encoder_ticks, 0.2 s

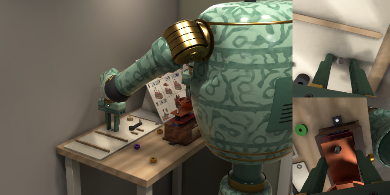R joints 56 24 -70 109 102 -128 9, 387 -75 128, 2 -1 -100, -92 -38 -2, 49. L joints 53 21 -53 58 79 -100 -11, 550 227 21, 1 0 -100, 92 38 0, 30. Torso joints 396. Base. Camera -888 939 697, 81 -49 -32, -52 -85 0
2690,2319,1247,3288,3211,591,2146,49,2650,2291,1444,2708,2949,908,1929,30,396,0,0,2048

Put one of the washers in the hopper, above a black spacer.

2692,2319,1246,3288,3213,590,2149,59,2650,2290,1444,2707,2949,908,1929,0,396,0,0,2048
